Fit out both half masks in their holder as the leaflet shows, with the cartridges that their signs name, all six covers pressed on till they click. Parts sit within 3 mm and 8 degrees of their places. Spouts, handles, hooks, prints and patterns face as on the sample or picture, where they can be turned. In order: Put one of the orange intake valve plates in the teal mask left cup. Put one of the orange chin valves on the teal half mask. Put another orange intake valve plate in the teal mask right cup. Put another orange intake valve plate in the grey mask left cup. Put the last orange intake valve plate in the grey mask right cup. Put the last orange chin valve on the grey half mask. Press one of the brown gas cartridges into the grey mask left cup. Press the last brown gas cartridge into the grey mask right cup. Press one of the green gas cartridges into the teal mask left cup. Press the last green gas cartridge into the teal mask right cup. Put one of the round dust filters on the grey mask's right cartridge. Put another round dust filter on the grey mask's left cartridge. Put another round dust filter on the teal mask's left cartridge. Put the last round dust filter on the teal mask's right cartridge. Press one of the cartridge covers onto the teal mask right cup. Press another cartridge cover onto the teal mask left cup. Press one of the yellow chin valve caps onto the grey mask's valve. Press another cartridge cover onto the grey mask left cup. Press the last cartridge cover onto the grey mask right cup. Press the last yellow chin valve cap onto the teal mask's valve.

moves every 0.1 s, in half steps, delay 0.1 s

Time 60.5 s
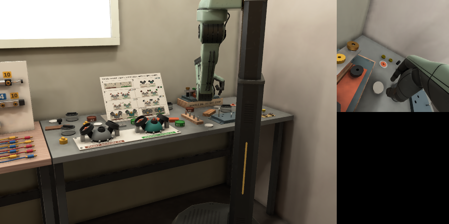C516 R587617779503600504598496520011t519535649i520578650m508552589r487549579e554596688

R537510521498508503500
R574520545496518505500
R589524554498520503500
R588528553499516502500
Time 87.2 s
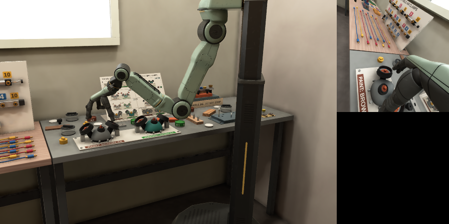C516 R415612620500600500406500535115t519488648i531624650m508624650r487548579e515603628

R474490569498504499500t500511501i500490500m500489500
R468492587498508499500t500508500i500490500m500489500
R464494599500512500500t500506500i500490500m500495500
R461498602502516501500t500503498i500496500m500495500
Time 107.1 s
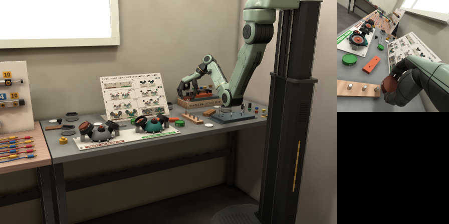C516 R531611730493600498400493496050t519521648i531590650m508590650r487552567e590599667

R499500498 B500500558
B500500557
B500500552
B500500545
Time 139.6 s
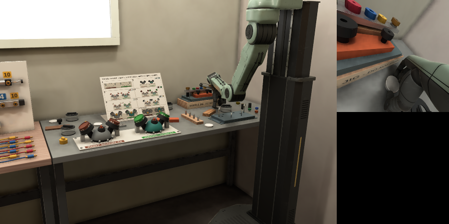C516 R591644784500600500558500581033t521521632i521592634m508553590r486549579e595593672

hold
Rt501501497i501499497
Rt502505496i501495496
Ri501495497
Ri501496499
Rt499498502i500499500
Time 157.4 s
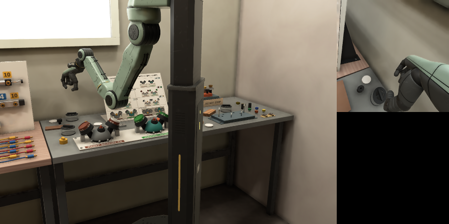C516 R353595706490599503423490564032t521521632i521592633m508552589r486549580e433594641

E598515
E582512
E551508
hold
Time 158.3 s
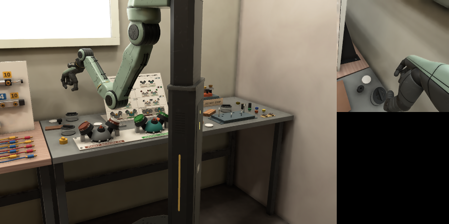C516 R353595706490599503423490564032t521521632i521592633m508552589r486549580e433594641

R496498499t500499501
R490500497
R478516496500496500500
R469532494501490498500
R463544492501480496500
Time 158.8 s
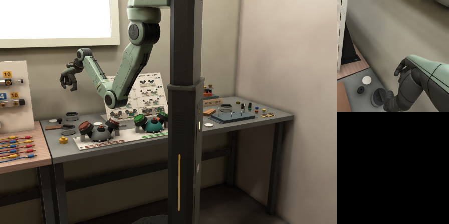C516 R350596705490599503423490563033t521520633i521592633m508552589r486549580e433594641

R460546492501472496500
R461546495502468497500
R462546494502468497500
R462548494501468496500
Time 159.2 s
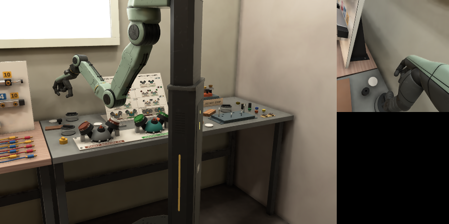C516 R342606704493600502412493546033t521520633i521592633m508552589r486549580e430592641

R462548494501466496500
R464548495501466496500
R466548494500468497500
R466552494500468497500
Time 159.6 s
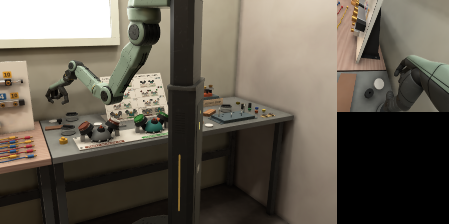C516 R333617702497600501403497522033t521520633i521592633m508552589r486549580e426588645

R469554494500468497500
R475554496500476497500
R480554497498484499500
R487542497500492500500
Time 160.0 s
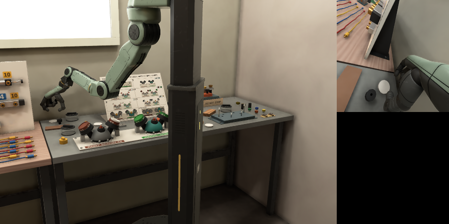C516 R327629701500600500400500500033t521520633i521592633m508552589r486549580e421582649

R494528498
R501514498
hold
R500500500
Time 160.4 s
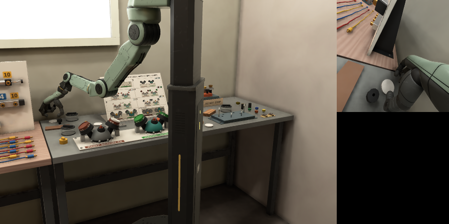C516 R325636701500600500400500496033t521520633i521592633m508552589r486549580e419581650

hold
R500502500
R500512500
R499522502
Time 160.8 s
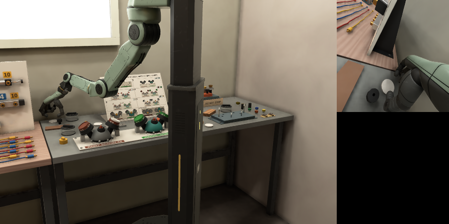C516 R325636701500600500400500497033t521520633i521592633m508552589r486549580e420581650

R499528502
R500530500
R500524500
R500516500
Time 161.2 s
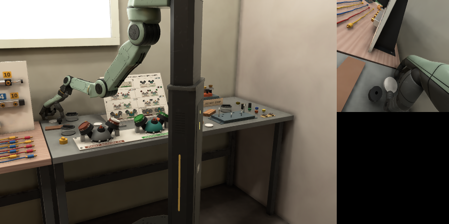C516 R325642701500600500400500497033t521520633i521592633m508552589r486549580e419581650

hold
hold
Rt501502496i500498497
Rt502506496i501495497
R500502500t501505497i501495498
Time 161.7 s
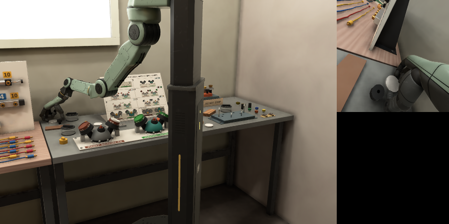C516 R325644701500600500400500497033t521520633i521592633m508552589r486549580e419581650

Rt500504499i500496499
R500500500t499499501i500499499
Rt500501501i501497499m500500498r500500498
Rt500502501m500500496r500500496
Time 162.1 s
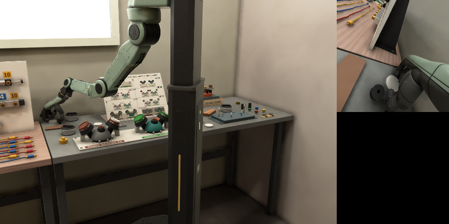C516 R325644701500600500400500497027t522524629i522588630m508552589r486549580e419580650

Rt501504498i501495499
Rm500500496r500500497
Rt501504498m500500496r500500497
Rr500501497
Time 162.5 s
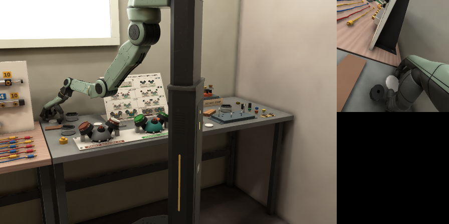C516 R325644701500600500400500497026t522524629i523587630m508552585r486549576e419580650

R500504500m500501497r500501497
hold
R500506500
hold
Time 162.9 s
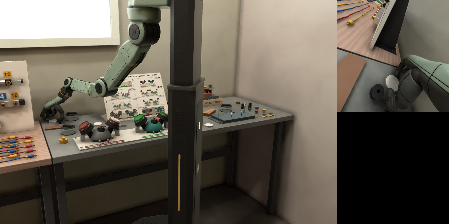C516 R325644701500600500400500497026t522524629i523587630m508553581r486550572e419580650

R500508500
hold
R501506498
R501502498
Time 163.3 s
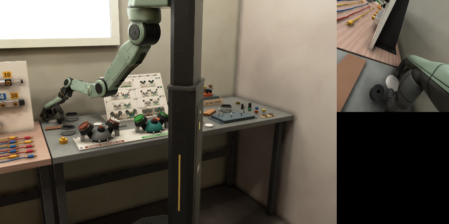C516 R325644701499600500400499497027t523525629i523587630m508553580r486550572e419580650

R500498500
R500490500
R500480500
R500476500t500504499i500495499m500500499r500501499
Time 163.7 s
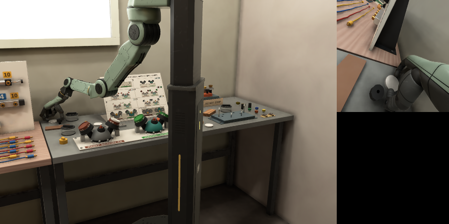C516 R325643701500600500400500497026t523525629i523587630m508553580r486550572e419581650

R500474500t500504499i500496500m500500498r500501498
R500472500t499500501i499503501m500500507r500499507
R500478500r500499507
R500490500t500498501m500500507r500499507
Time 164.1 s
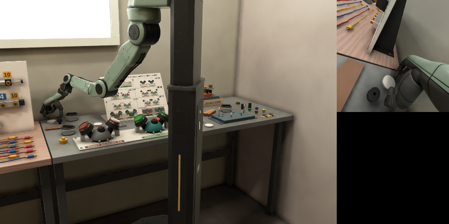C516 R325638701500600500400500497019t523529628i523582630m508553581r486550572e419581650

Rm500499504r500499503
Rm500499503r500499502
hold
hold
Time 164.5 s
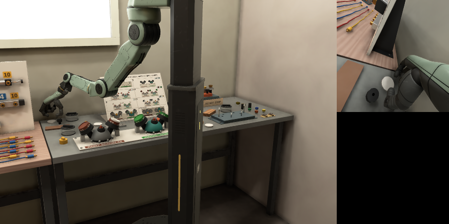C516 R325636701500600500400500497022t522527629i522586630m508552589r486548579e419581650

R500498500
R501496498
hold
hold
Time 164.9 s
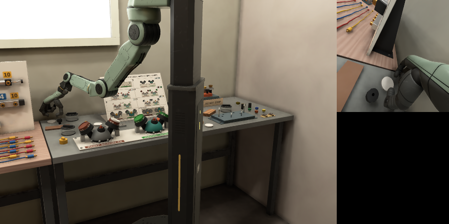C516 R325636701500600500400500497022t522527629i522586630m508552590r486548580e419581650

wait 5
R500498500t500497500i500502500
R500496500t499493503i499506503
R500496500i499506504
R500496500t499496503
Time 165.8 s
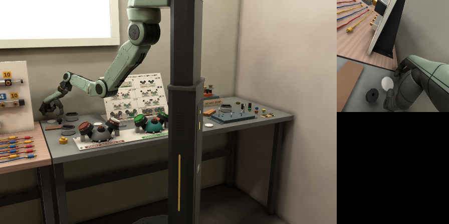C516 R325635701500600500400500497029t522523631i522590632m508552590r486548580e419581650

R500494500
hold
R500498500
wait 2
R500496500500504500500
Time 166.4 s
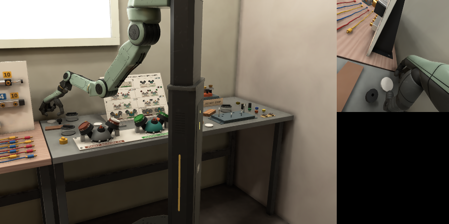C516 R325635701500600500400500497033t521520633i521592634m508552590r486548580e419581650

R500492500500508500500
R500492500500514500500
R500494500500522500500
R500494500500528500500
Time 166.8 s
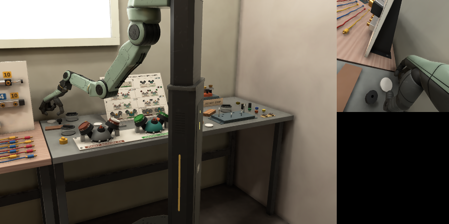C516 R325633701500600500400500503033t521520633i521592634m508552590r486548580e420582649

R500494497500532500500
R498496499500534500500
R497498498500534500500
R497500498500534500500
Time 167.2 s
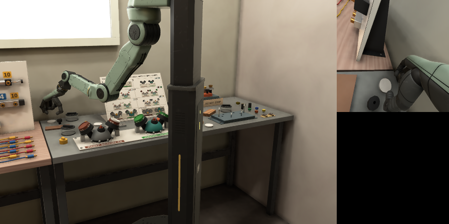C516 R325632701500600500404500527033t521520633i521592634m508552590r486548580e422586644

R497502498501534498500
R497504498501534498500
R497502498502534501500
R497502498502534501500
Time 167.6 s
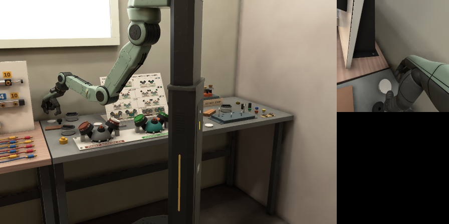C516 R324633700500600499414500551033t521520633i521592634m508552590r486548580e422588639

R497502498500534500500
R497504498500534500500
R497504500501534498500
R498504499501534498500
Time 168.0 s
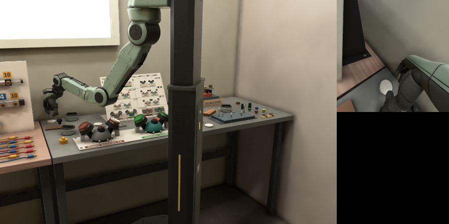C516 R324633700499600500431500572033t521520633i521592634m508552590r486548580e420589636

R498504499500532500500
R498506499500528500500
R500506500501526498500
R501508498501518498500
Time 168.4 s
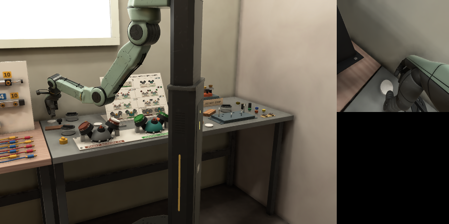C516 R323634700499600500450500587033t521520633i521592634m508552590r486548580e417588634

R498510499500508500500
R500506500500504500500
hold
hold
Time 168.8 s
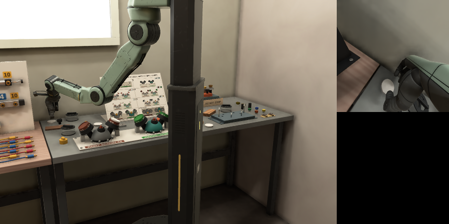C516 R323636700500600500459500591033t521520633i521592634m508552590r486548580e415587633

R500500500
R500502500
R500512500
R500522500500498500500
R500530500
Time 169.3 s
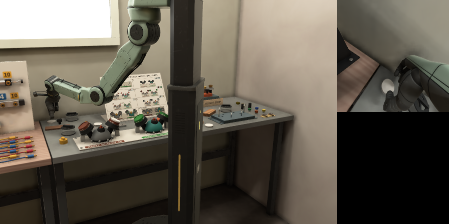C516 R323637700500600500459500591033t521520633i521592634m508552590r486548580e415587633

R502532501
R502524501
R500516500500500500500
R500508500
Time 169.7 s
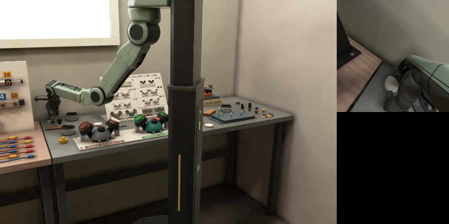C516 R323643700500600500458500591033t521520633i521592634m508552590r486548580e416587633

hold
hold
Rt501504496i501497496
R500502500t501506496i501495496
hold
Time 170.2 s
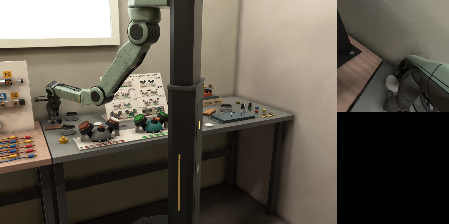C516 R323644700500600500458500591033t521520632i521592634m508552590r486548580e416587633

Rt499498501i500501500
Rt499500502i500499500m500500499r500500499
Rt499501501i500497500m500500496r500500497
Rt500503500i500497499r500500496
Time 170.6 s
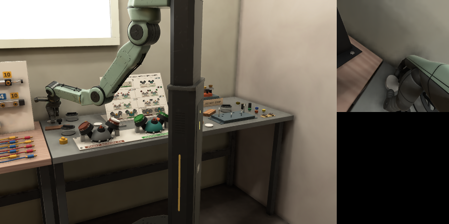C516 R323645700500600500458500591029t521523630i522589631m508552590r486548579e416587633

Rt501503497i501497498m500500496
Rm500500496r500500497
Rt501503498m500500496r500501497
R500502500t500504499i500496500m500500497r500501497
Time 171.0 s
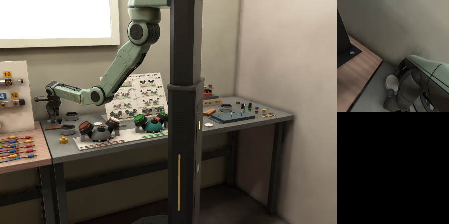C516 R323644700500600500458500591027t522524629i522588630m508552584r486548575e416587633

R500504500t500504499i500495500m500501497r500501497
Ri500494499m500501497r500501497
R500504500
Rm500501497r500501498
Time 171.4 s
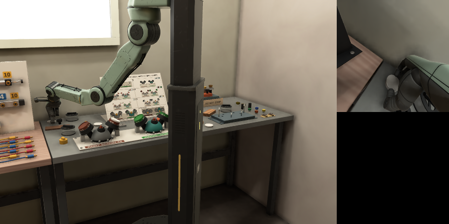C516 R323645700500600500458500591027t522525629i522588630m508553580r486550571e416587633

R501504498
hold
R500502500
R500496500t500503499i501496499m500499501
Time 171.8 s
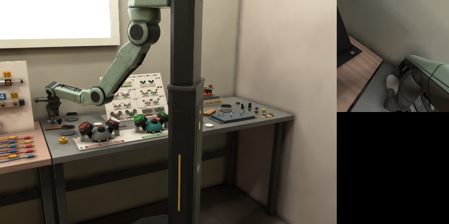C516 R323645700500600500458500591027t522525629i522588630m508554577r486551569e416587633

R500490500
R500484500m500499502r500500501
R501478498t500504499i501495499
R501474498t500505499i501495499m500501500
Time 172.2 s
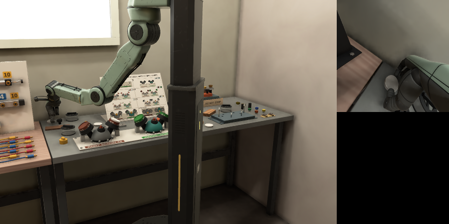C516 R323643700500600500458500591025t522526629i523587630m508553578r486551569e416587633

R500472500t500504500i500496500m500501498r500500499
R499476502t500498501i499503501m500500507r500499507
R499486502t500497501
R500494500m500500507r500499507
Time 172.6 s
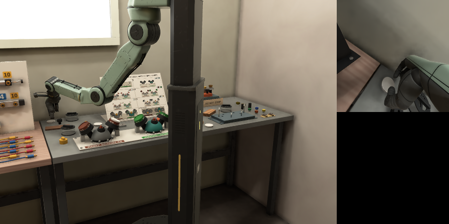C516 R323637700500600500458500591019t522530628i523582629m508553579r486550571e416587633

Rm500500506r500499505
Rr500499503
hold
R500498500
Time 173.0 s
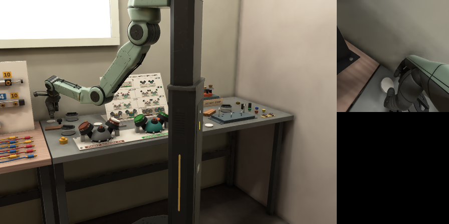C516 R323637700500600500458500591023t522527629i522586630m508553589r486549580e416587633

R498496499
hold
hold
R500498500t500499500i500501500
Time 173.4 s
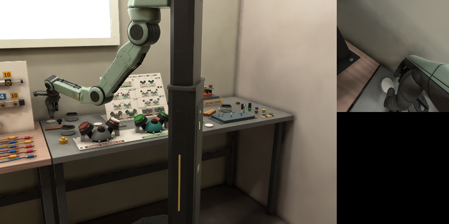C516 R323636700500600500458500591023t522527629i522586630m508553590r486549580e415587633

R500496500t499495500i499504500
R500496500t499493504i499506504
R500496500i499505504
R500494500
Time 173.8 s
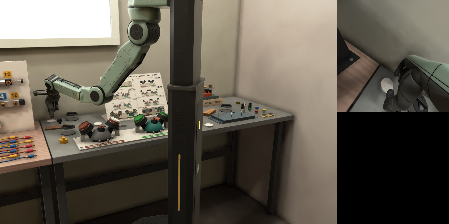C516 R323635700500600500458500591031t521522631i521591632m508553590r486549580e415587633

hold
R500498500
hold
hold
R500492500
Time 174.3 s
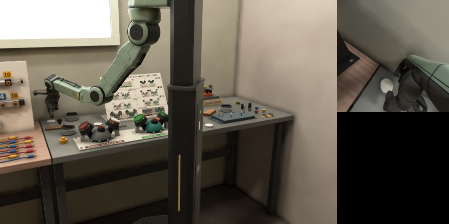C516 R323635700500600500458500591033t521520633i521592634m508553590r486549580e415586633

R500486500
R496490502500502500500
R495500504
R496510502
